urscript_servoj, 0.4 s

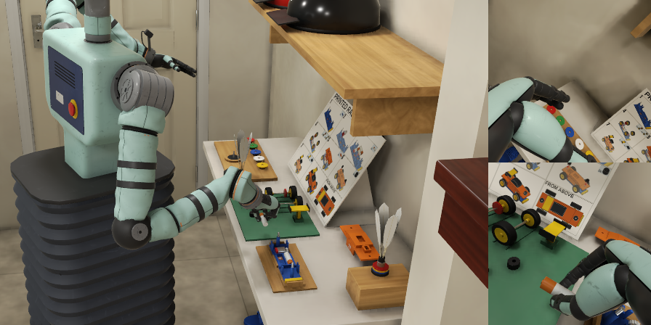R joints -21 18 2 127 41 -69 52, 334 -282 863, 17 38 -91, 93 -37 2, 3, tips 13 27 104, 13 49 106, 5 36 57. L joints -43 125 10 123 96 29 86, 428 298 1105, 35 -90 -25, -84 -42 34, 81, tips 13 10 103, 18 -89 104, 3 -89 105. Torso joints 332. Base. Camera -619 -1516 1747, 53 74 -42, 82 -57 3
servoj([-0.3619, 0.3119, 0.0418, 2.2084, 0.7136, -1.2047, 0.8990]) # right
rq_move(245) # right
set_thumb([0.013, 0.027, 0.104]) # right
set_index([0.013, 0.049, 0.106]) # right
set_middle([0.005, 0.036, 0.057]) # right
servoj([-0.7577, 2.1798, 0.1752, 2.1427, 1.6820, 0.5029, 1.4965]) # left
rq_move(0) # left
set_thumb([0.013, 0.010, 0.103]) # left
set_index([0.018, -0.089, 0.104]) # left
set_middle([0.003, -0.089, 0.105]) # left
set_torso([0.332])
set_base([0.000, 0.000, 0.0000])

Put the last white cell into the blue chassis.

servoj([-0.5095, 0.5243, 0.2488, 2.1685, 1.0398, -0.9791, 0.7350]) # right
rq_move(255) # right
set_thumb([0.014, 0.034, 0.102]) # right
set_index([0.014, 0.043, 0.104]) # right
set_middle([0.005, 0.036, 0.055]) # right
servoj([-0.7539, 2.1779, 0.1734, 2.1430, 1.6820, 0.5000, 1.4980]) # left
